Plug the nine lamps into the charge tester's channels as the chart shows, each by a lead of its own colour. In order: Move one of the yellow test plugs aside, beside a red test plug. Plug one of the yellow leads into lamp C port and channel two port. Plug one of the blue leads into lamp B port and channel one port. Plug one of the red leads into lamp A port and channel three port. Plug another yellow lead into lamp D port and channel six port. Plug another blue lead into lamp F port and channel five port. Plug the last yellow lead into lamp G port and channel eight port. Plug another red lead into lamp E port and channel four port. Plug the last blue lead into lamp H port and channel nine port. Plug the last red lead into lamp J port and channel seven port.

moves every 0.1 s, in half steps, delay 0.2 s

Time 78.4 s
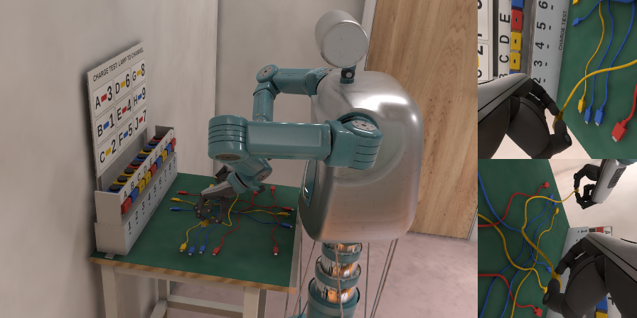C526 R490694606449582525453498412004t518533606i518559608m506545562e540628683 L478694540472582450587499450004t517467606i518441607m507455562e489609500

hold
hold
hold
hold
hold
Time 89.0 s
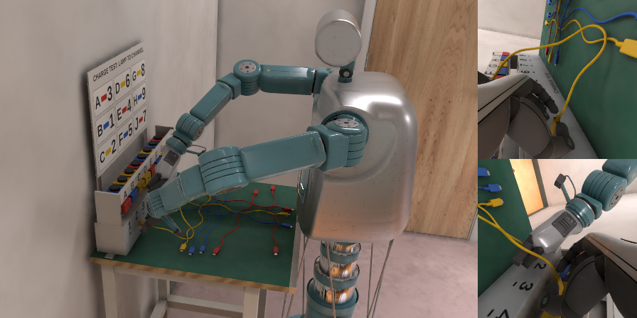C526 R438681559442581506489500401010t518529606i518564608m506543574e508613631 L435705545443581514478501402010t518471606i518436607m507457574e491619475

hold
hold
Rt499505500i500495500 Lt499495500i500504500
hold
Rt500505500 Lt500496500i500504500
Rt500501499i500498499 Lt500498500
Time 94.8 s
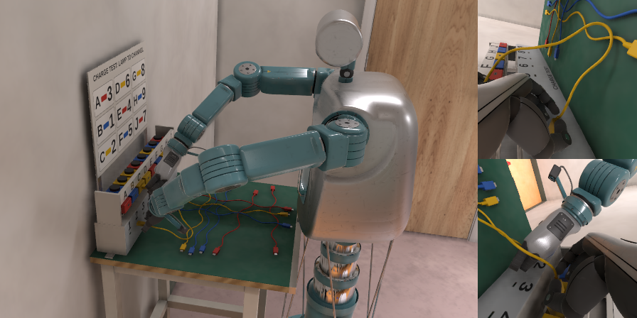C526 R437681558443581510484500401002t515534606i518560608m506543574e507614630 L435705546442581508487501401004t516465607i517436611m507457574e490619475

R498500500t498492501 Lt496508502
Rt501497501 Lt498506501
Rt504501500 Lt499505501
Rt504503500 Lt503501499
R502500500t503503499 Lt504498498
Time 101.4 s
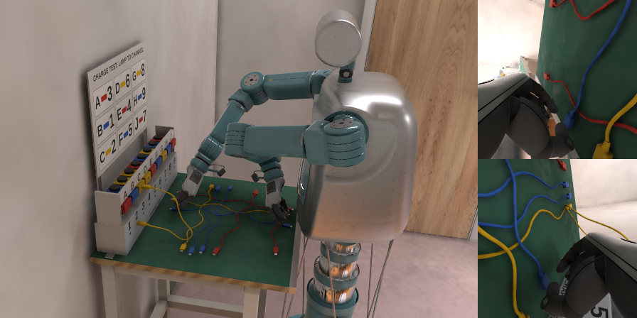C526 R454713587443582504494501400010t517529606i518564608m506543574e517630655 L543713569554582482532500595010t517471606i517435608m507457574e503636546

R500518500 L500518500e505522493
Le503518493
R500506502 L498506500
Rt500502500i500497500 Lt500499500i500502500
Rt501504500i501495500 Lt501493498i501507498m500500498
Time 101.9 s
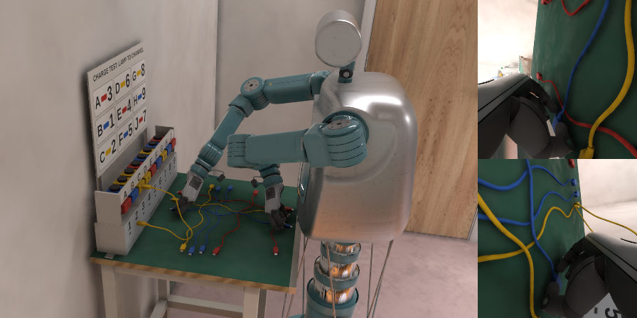C526 R453717587443582504494500400010t517529606i518564608m506543574e517633653 L543717569554582481532500595010t517471606i518435607m507457574e505641545

Lt502487495i503513495m500500497
Rt500503500i500495500 L498504502502500500500t502485493i503515493m500500497
Rt500503500i500496500 L500504502t502487494m500500497
Rt500500499i500498499 Li502513495m500500497
Rt501507496i501492496m500500497 Lt502487493i502513494m500500497
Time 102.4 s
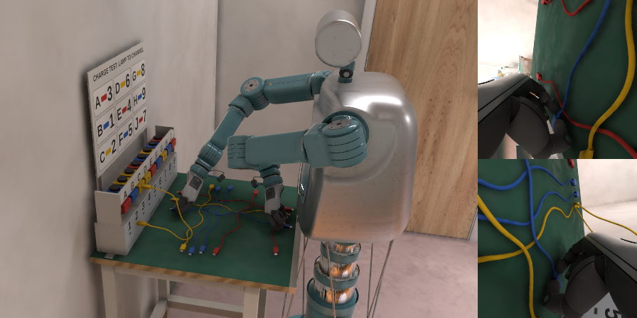C526 R453717587443582503494500400004t517533606i518560607m506543574e517633653 L543717569554582482532500595003t518466605i519439605m507457571e505641545

Rt502513492i503487492 Lt502486493i502514494m500500497
Rt502514492i503486492m500500497 Li501515493m500500497
Rt502515492i503484492m500500497
Rt502515492m500500497 Lt501486492m500500497
Rm500500497
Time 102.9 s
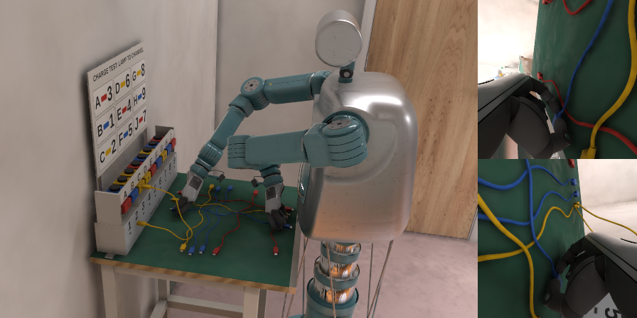C526 R453717587443582504494500400003t518534606i519560607m506543571e517633653 L543716568554582481532501595002t519465605i522439606m507457566e504641545

Rm500500497
Lm500499499
Rt502516491m500500497
hold
Rm500500497
R498502502 L496506503e501510494
R498496502 L496500503e501510492
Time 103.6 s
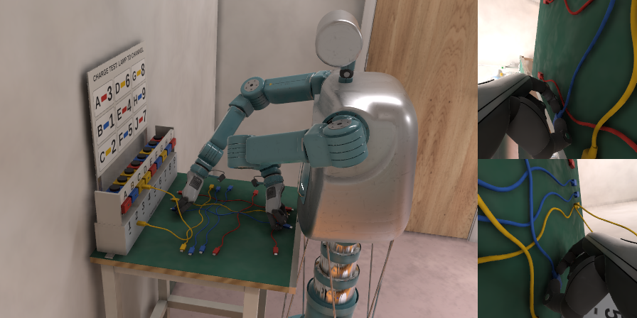C526 R454717587443582503494500400003t518533606i518559607m507543565e517633653 L543716568554582481532501595002t519465606i522439606m507456563e504641545

R498488502m500501499 L496492503e496492499
R500480500t502514492i503486492 L498484502e494470509
R500474500t501510494i502490494m500501499 L500476500t501487492i498513492m500499499e490460514
R500474500t500507496i501493496m500501499 L500474500t501491495i497509495e492460512
R500484502 L500482500t501495497i497506496e495474507
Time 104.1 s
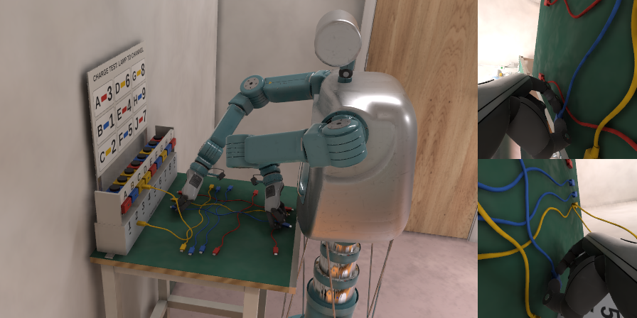C526 R453714587443582504494500400003t518533606i518559608m507544563e517630655 L542714569554582482532500595002t518465606i523440608m507456563e503637546

hold
hold
Li500506497
hold
hold
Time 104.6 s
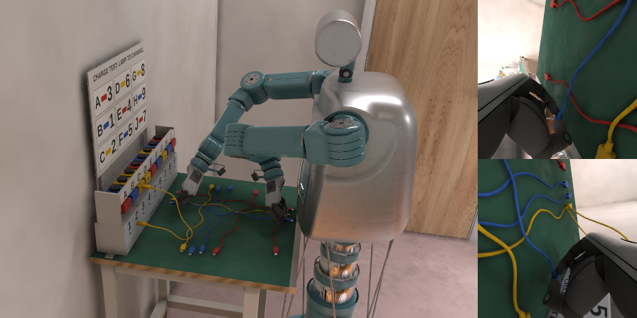C526 R454711588443582504494500400004t518533606i518559608m506545562e517628655 L543711569554582482532500595003t518466606i519440607m507455562e503633546

hold
hold
R501492496 L488496490500510500500t500493497i502507497e497504492
R503482493500502500500 L474492480500520500500e491506483
R505476493500504500500 L466490472498528500500e488508480
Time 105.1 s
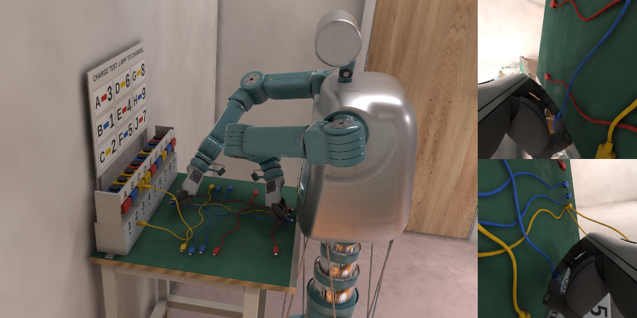C526 R454711588443582504494500400004t518533606i518559608m506545562e517628655 L542711569554582482533500595003t518466606i518440607m507455562e502634546

R505476493500506500500 L462490468498534500500e488510478
R505472493500506500500 L459488467500538500500e485510472
R504470491498506500500 L457486463500538500500t500492496i500508496e484512466
R506470489498506500500 L457486463498538500500t500490495i501509495e485514464
R506470489500506500500 L457486463498540500500t500489495i501511494e485510464
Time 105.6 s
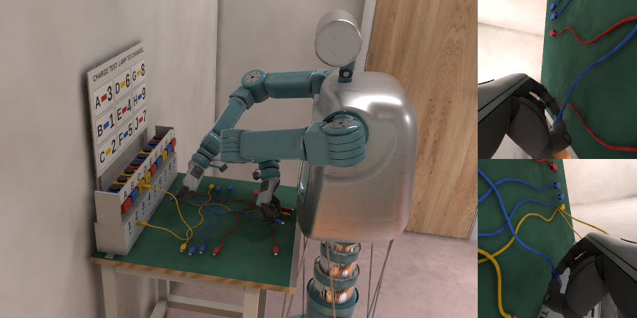C526 R455704586443582506490500401004t517533606i518559608m506545562e518627658 L532708560547582467558500581003t518466606i520440607m507455562e498636539

R506466491500506500500 L457486463498540500500t501487494i502513493e482494471
R506464489498506500500 L457488463498540500500t502485492i502514491
R506464487498506500500 L457486463498540500500t502483491i503516490
R505464485500506500500 L457484463500538500500
R505462483500508500500 L457484463500538500500i501516490e482474469
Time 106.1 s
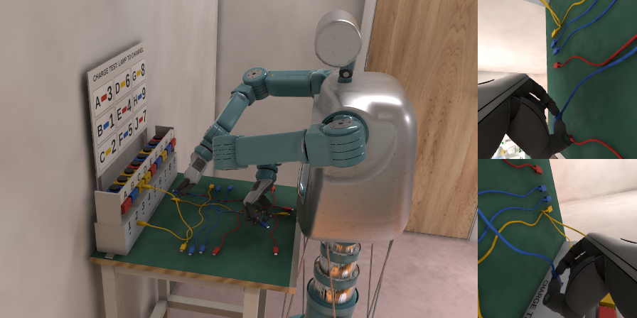C526 R456696583443582508484499401004t517533606i518559608m506545562e519625659 L520704550532581451583501556003t517466606i520440608m507455562e494633531

R504464479 L455484466498540502500e482474467
R502464477498506500500 L458484469498540502500e483460475
R502466475500506500500 L458482473500540500500e484448481
R499468474500506502500 L458480473500538500500e485446476
R499472472 L458480473500538500500
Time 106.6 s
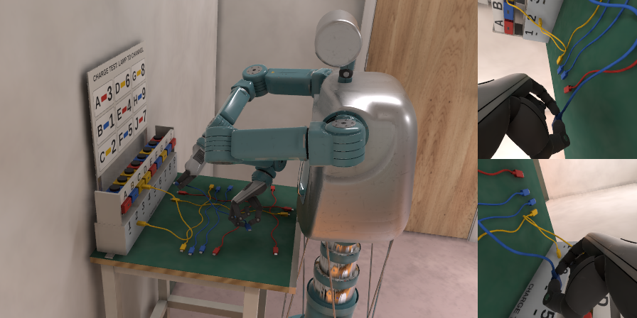C526 R457686578444582511479499402004t517533606i518559608m506545562e517622657 L508700541512581443597501523003t515465606i519440608m507455562e489623524

R496472468500502500500 L459480475500538500500
R494474469500502500500 L461482477500540500500e491462461
R494478467500502500500 L461482477500540500500e492460457
R493482465500502500500 L461482475500538500500e493458450
R491482463 L461480475500538500500e494464436
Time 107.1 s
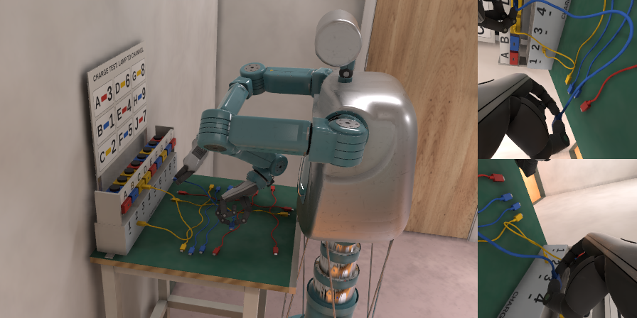C526 R456679570444582513476499403004t517533606i518559608m506545562e514619651 L497695534492581442599501488003t515465606i518440608m507455562e486612514

R489484463 L461480475500540500500e499466429
R489486461 L459480475500540500500e504464424
R491488461 L456482473500538500500e508466409
R489490463 L451482475500538500500e517476391
R487490462 L445480478500540500500e528482377
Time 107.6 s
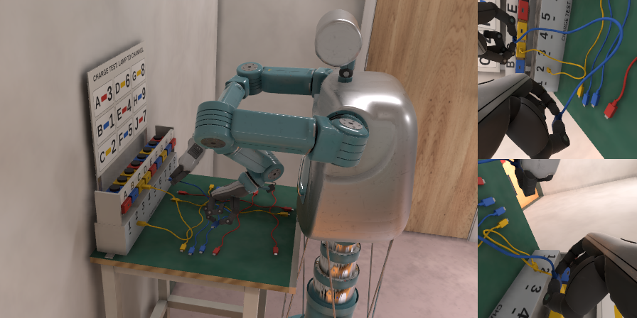C526 R454675561444582514475499403004t517533606i518559608m506545562e510617642 L485690528473581449589501454003t515465606i518440608m507455562e486602495

R487490462498498500500 L449480479500540502500i503517489e536484377
R487494464 L458482479500540500500e547496381
R482498467500498500500t501506497 L460484483500540500500e555504388
R480502469500496502500 L459484487502538500500e559510400
R481508475500494502500 L456486492502538500500e555510421
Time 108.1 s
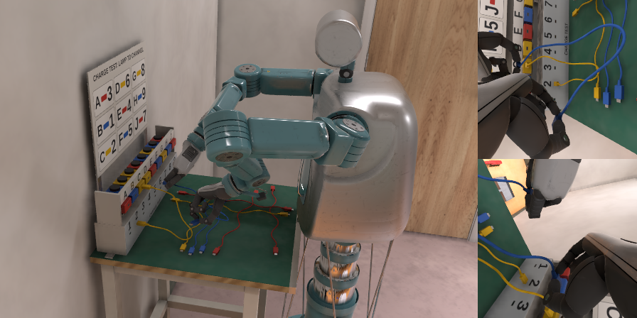C526 R450673551444582513476498403004t517533606i518559608m506545562e508616633 L472685523457581461567500426003t516465606i519440608m507455562e496600465

R478514482500494500500 L451488501500540500500e547510436
R477516488500494500500 L446488506500540500500e537510457
R480518491500494500500 L444492506502540500500e520496478
R482516493 L444492506502540500500e506478499
R483518495498496500500e499520486 L445496508500540500500
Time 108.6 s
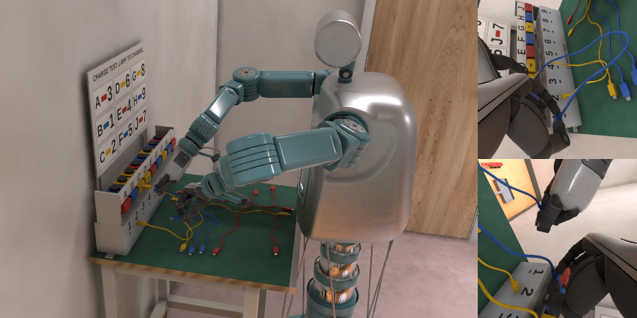C526 R445676545443581510481499402004t518533606i518559608m506545562e507617626 L459682523446581479537501407003t516465606i519440608m507455562e507601451

R483516497498494500500e501526492 L445510512500540500500
R482514499e500524490 L448532514500538500500
R485508495500496500500t500508496i502491494e502518487 L452558517502536500500
R489506494t500510495i502489493e502516487 L459578520502532498500
R489504496500498502500t501512494i503488492e502516491 L467584518500526498500
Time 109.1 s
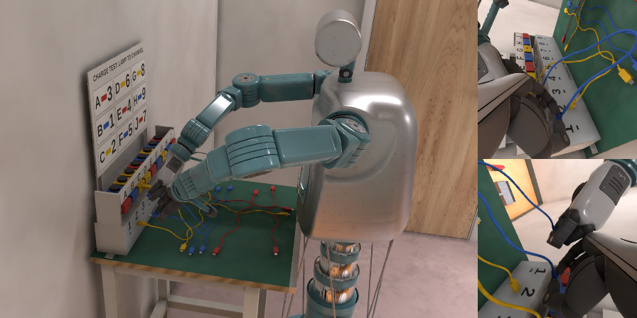C526 R440680545443582508484498401004t518533606i518559608m506545562e508622623 L445685527441581499502501400003t516465606i519440608m507455562e502602456

R486502503t501508496i502491495e501514494 L473574517500522500500
R488500502t500506497i501493496e501512494 L476554513500518500500
R490502502e501512494 L473534507500516500500t502486492i502516489
R492500501e501512496 L476516504500514500500t501490495i501512492
R494500503e502512498 L482506501500510500500t501494497i501509494
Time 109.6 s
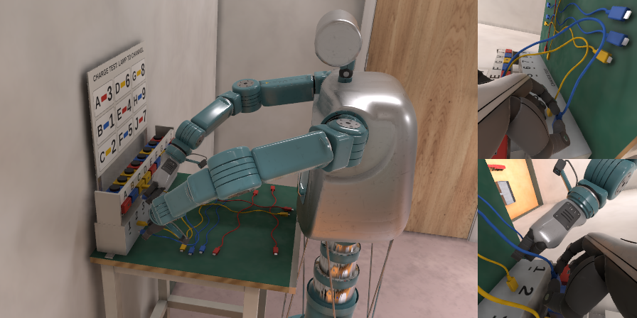C526 R437680544442582507485498401004t518533606i519559608m506545562e508626621 L437703531443581512480501402003t516465606i519440608m507455562e495617465

Re500508498 L490500500
R500500500
Lt501493497
L500498500
hold
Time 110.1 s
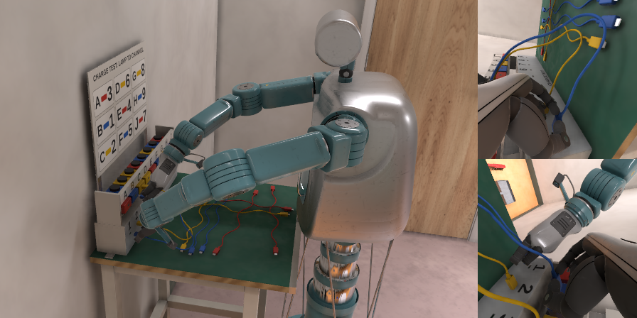C526 R436681545442581507485498401004t518533606i518559607m506545562e508628621 L434704532444581516475501403003t516466606i519441607m507455562e494618467

L502500500502494498500
L508500501507482495500
L510498500507478493500
hold
L496498501502496500500t501492497
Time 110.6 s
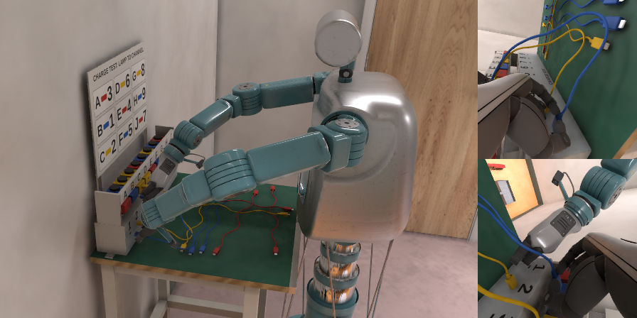C526 R436680545442581507485498401004t518533606i518559607m506545562e508628621 L435704531445582513483504402003t516466606i519441607m507455562e495618465

L492500501t501493497
L492500501
hold
hold
hold
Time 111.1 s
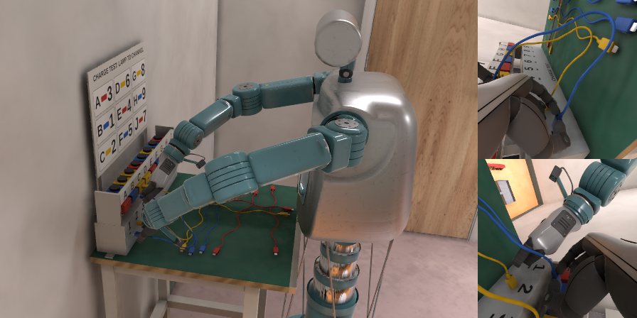C526 R436680545442581507485498401004t518533606i518559607m506545562e508627621 L434704532445583513486506401003t516466606i519441607m507455562e495618466

R496500501503498495500 L500502500
R492500503505498493500 L498504500498498500500
R490498502 L494502501
R492500501 L492500501
R492500501 L492498501
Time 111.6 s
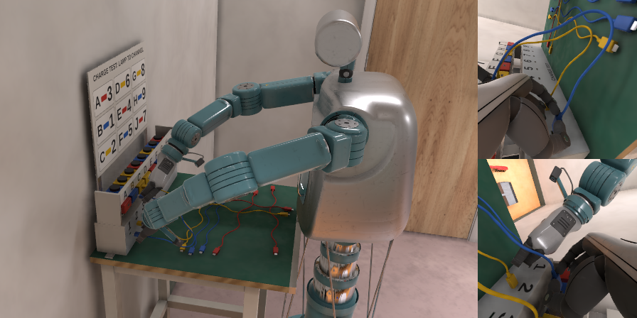C526 R435680545445583508486500401004t518533606i518559607m506545562e508627619 L434704532445583511487505401003t516466606i519441607m507455562e495618466

R494500501 L494500501
R494500501 L496500501
R494500503t501508496i502491495 L496500501
R492500503t501510495i502489494 L494500501
Rt501512494i503488493
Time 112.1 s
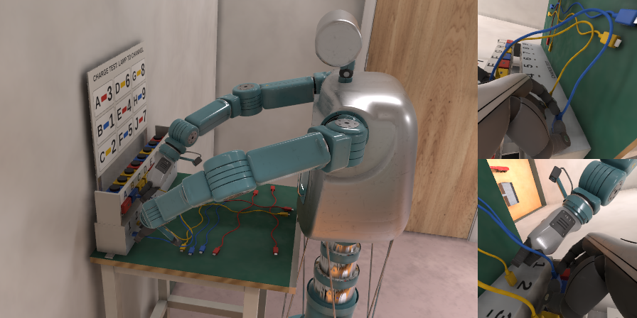C526 R434680545445583508486500401004t518533606i518559607m506545562e508627618 L432704532445583511487505401003t516466606i519441607m507455562e494618467

Rt501513493i503487492 Lt501491496i501510494
Rt500515492i502485491 L496502499t501489495i501511493
Ri498485490 Lt501487494i502513492
R498502498t502516491 L496500499t501486493i502514491
Rt503515492 Lt501484492i502516490
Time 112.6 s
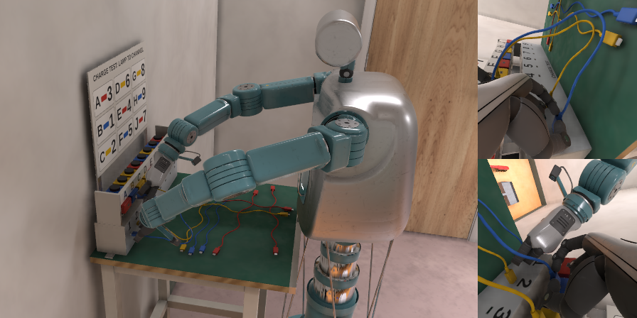C526 R433680546445583508486500401003t517533606i524558608m506545562e508627618 L432704532445583511487505401004t516466606i519441607m507455562e494619467

Lt502483491
Lt502485493i499513492
Lt502483491i500515490
hold
Li504516489
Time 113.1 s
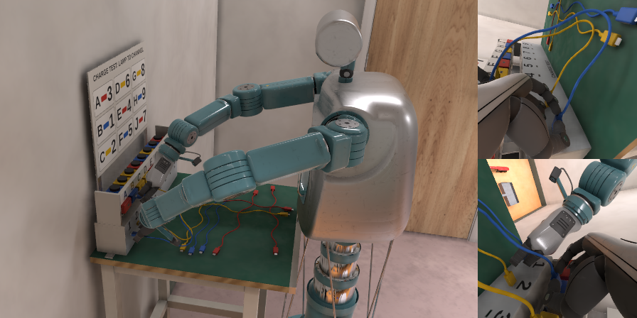C526 R434680545445583508487500401003t518533606i520559608m506545562e508627617 L432704532445583512487505401003t515466607i519441607m507455562e494619467

hold
hold
hold
hold
R493502505496502501500 L492502499504500499500
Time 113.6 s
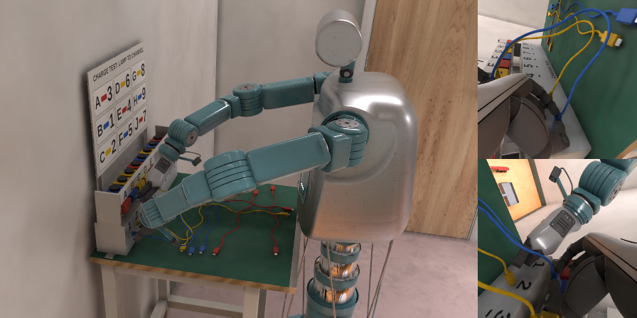C526 R434680545445583508487500401004t518533606i520559608m506545562e508627617 L432704532445583511487505401003t515466607i518441607m507455562e494619467

R491502508492504501500 L491502498508502499500
R489502508492504501500 L489502498508502501500
R489502508496504501500 L487502498
R487504508
R487504508 L486500501
R485504509 L484500501
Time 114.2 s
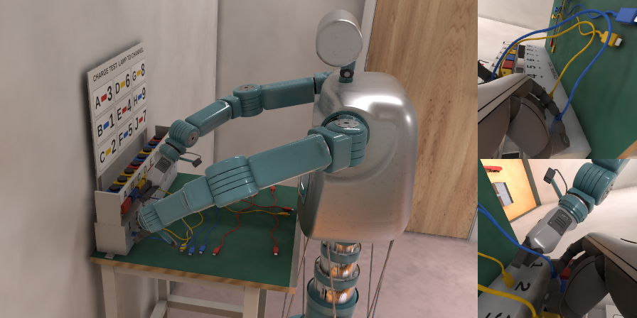C526 R433680545444583505485496401004t518533606i520559608m506545562e509628619 L432704532446582516485510402004t515466607i518441607m507455562e495621466

R485504509 L484502503
R485504509 L484502499
R485506509 L481502497
R483506507
L482502501
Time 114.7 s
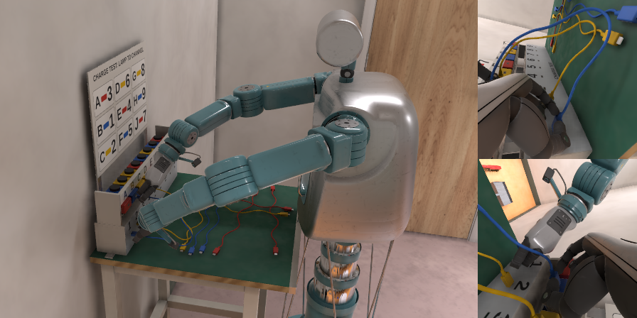C526 R433680545444583505485496401004t520533606i520559607m506545562e509628618 L431704532446582516485510402004t516466607i518441607m507455562e495622467

R483504509 L482502499
R486504513 L481502497
R485506509 L479502498
R485506507 L480502500
R483506507 L480502500
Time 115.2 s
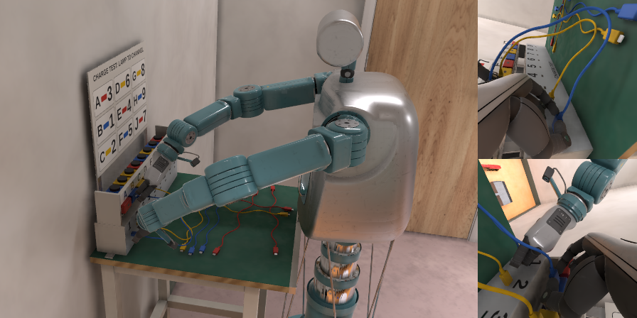C526 R432680545444583505485496401004t521533606i520559607m506545562e509628618 L431704532446582517485510402004t517466606i518441607m507455562e494622468

R484506511 L482502499
hold
R485506509
hold
hold
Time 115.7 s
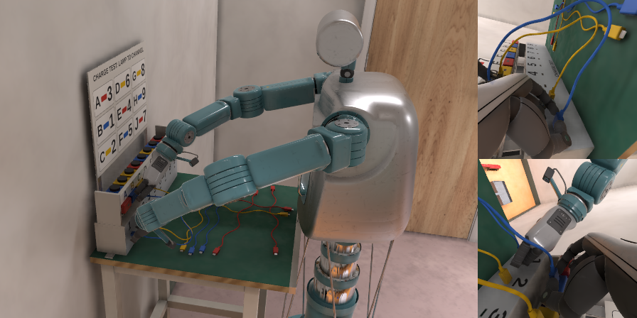C526 R431680546444583505485496401004t521533606i520559607m506545562e509629617 L430704533445582516485510402004t517466606i518440607m507455562e494622468

hold
hold
hold
hold
hold
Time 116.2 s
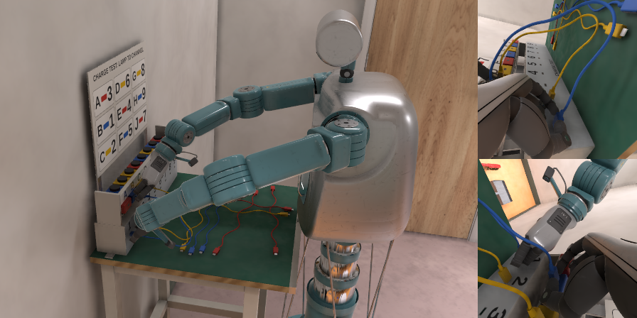C526 R430680546444583505484496401004t521533606i520559607m506545562e509629617 L429704533445582516485510402004t517466606i518441607m507455562e494622468

hold
L492502499t500483491
hold
hold
hold
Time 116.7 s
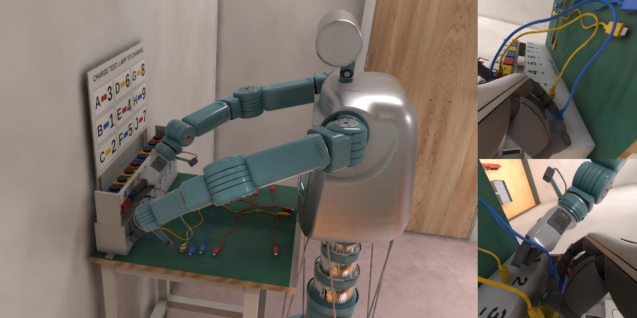C526 R430680546444583505484496401004t521533606i520559607m506545562e509629617 L429704533445582516485510402003t517466606i518441607m507455562e494622469

R496504503 L496502499t499490495i502511494
R500502502 L498502498t500498499i501502499
R504502501 L500502500t500501500i500499500
R508502501 Lt500502500i500498500
R508502499t499512494i501488492 L500500500t500503500i500498500
Rt498507497i500492495 Lt500503501i500498500
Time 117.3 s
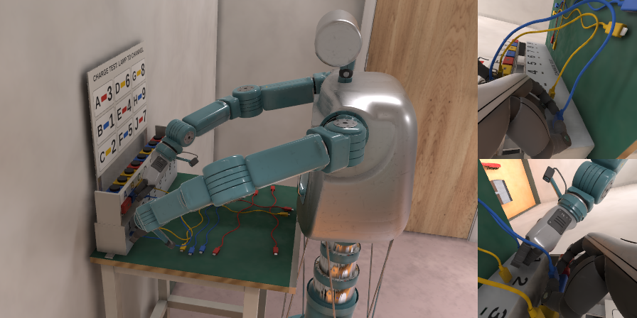C526 R431680546444583506484496401004t520533606i520559608m506545562e509628618 L429704533445582516486510401005t517467606i518439607m507455562e494622468

Rt498506497 Lt500502500
Ri502493496 Li499498500m500501504
Lm500502507
Lt501501500m500501508
Lm500501507
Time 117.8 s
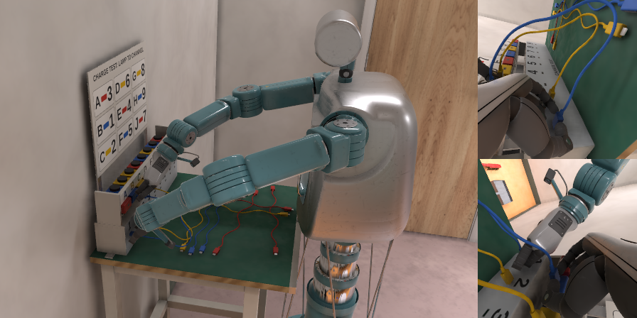C526 R432680546444583506484496401004t518533606i519559608m506545562e509628618 L429704533445582516486510401009t517470606i518437607m507456566e494622468

Lm500500505
hold
Li500499500
R502502502501504506500 Lm499500501
R502502502501510514500e503512514
R500500500498510513500
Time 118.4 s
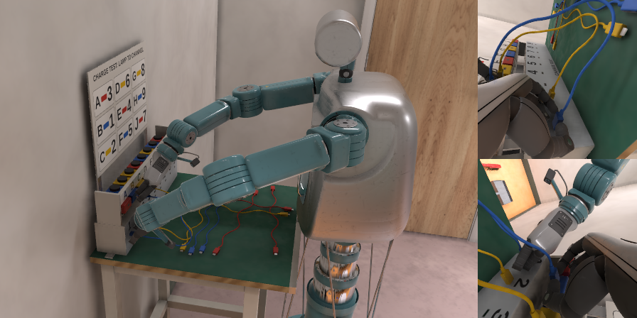C526 R432680546444583506484496401004t518533606i519559608m506545562e509628619 L429704533445582516486510401010t517471606i518436607m507457573e494622468

R498500500499504506500
hold
R498500500
R496500501
hold
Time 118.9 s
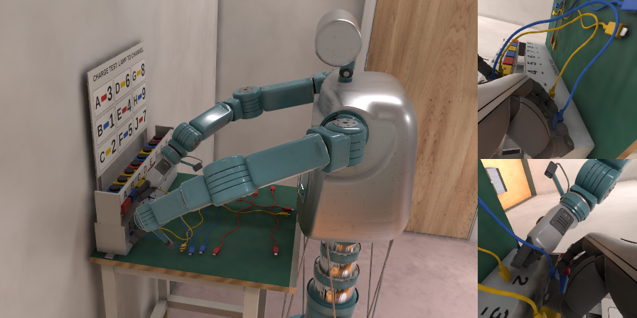C526 R431680546439579509479495402004t518533606i519559608m506545562e509630620 L429704533445582516486510401010t517471606i518435607m506457574e494622468

R496500501
R496500501
R494500501t501507497i501491494
Rt501509496i501489493
R494500503t501511495i502488492
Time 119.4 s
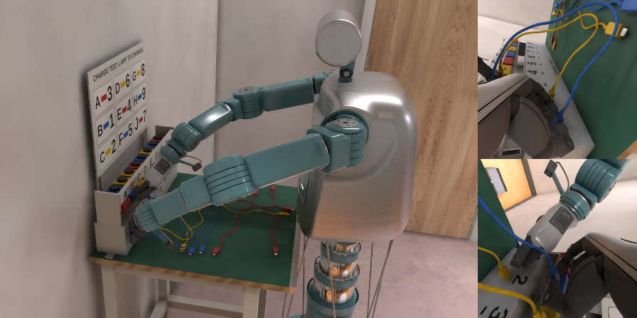C526 R431680546439579509479495402004t518533606i519559608m506545562e509630619 L429704533445582516486510401010t517471606i518435607m506457574e494622468

R494500503t500513494i502487492
Rt500515493i502485491
Rt501516491i497486490
hold
Rt502516492i502485490
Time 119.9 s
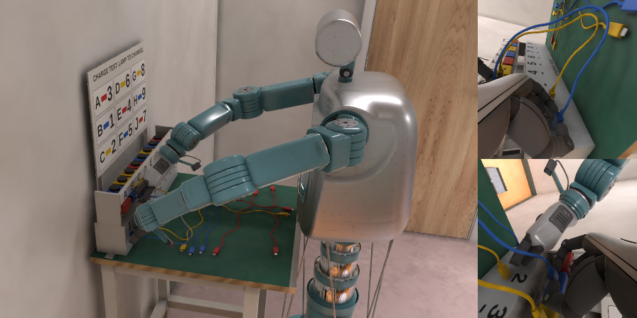C526 R431680546439579508480495402003t518533607i522558607m506545562e509630619 L429704533445582516486509401010t517471606i518435607m506457574e494622468

hold
hold
hold
hold
hold
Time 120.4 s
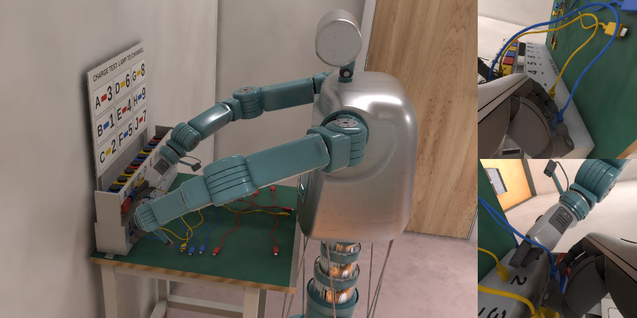C526 R431680545439579508480495402004t519533607i518559607m506545562e509630619 L429704532445582516486510401010t517471606i518435607m506457574e494622468

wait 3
R497500507502500500500
R499500506506498499500
R499500506508498499500
R499500506508498499500
hold
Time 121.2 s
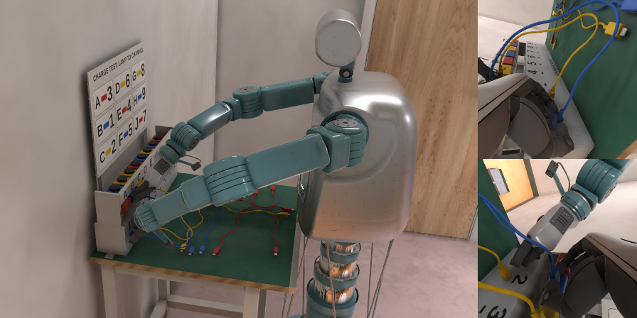C526 R431680546439579510481498402004t519533607i518559607m506545562e509629618 L429704533445582516486510401010t517471606i518435607m506457574e494622468

R497500505504498499500
hold
R494500503
hold
R492500503
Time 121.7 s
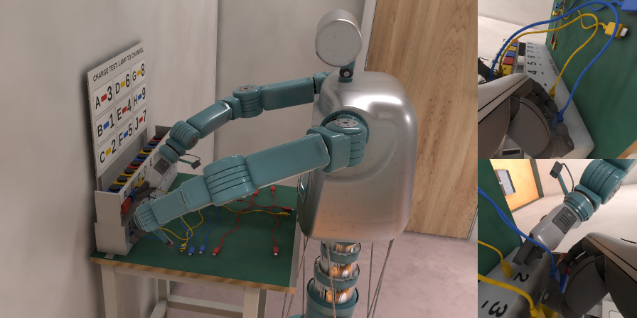C526 R431680546439579511482501402004t519533607i518559607m506545562e509628618 L429704532445582516486510401010t517471606i518435607m506457574e494622468

hold
hold
R491502504
Rt499516491i503485491
hold
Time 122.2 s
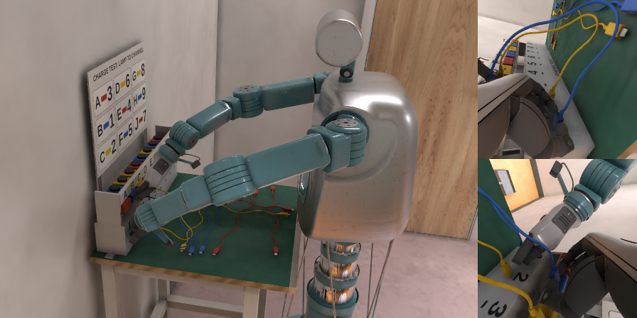C526 R431680546439579511482501402004t520533607i518558607m506545562e509628617 L429704533445582516486509401010t517471606i518435607m506457574e494622468

hold
R498500502
R504500501500498500500
R508500499502490500500
R508500497502484500500
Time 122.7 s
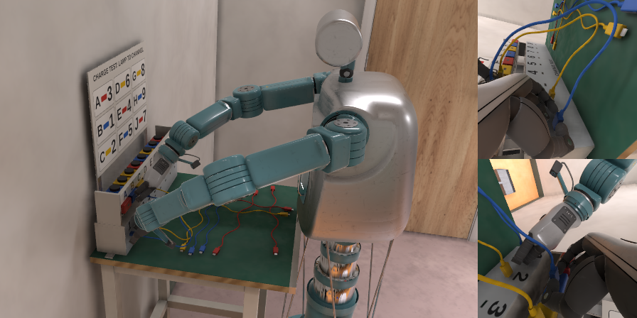C526 R431680546439579511483501402004t519533607i519559607m506545562e509628618 L429704533445582516486510401010t517471606i518435607m506457574e494622468

R506500497t500512494i501488493
R502502498500496498500t500508496i500492495
Rt500506497i501493496
hold
hold
